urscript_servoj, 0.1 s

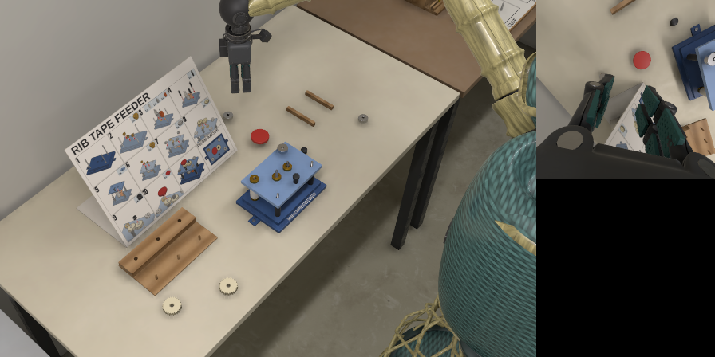R joints 126 31 49 86 -57 -75 7, 839 -190 208, 0 0 -100, -54 84 0, 44. Torso joints 570. Base. Camera 154 985 1486, 28 -56 -78, -89 -46 0
servoj([2.1959, 0.5335, 0.8570, 1.4964, -0.9921, -1.3039, 0.1198])
rq_move(154)
set_torso([0.570])
set_base([0.000, 0.000, 0.0000])

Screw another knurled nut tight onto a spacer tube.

servoj([2.1691, 0.5245, 0.8764, 1.4305, -1.0054, -1.3341, -0.0805])
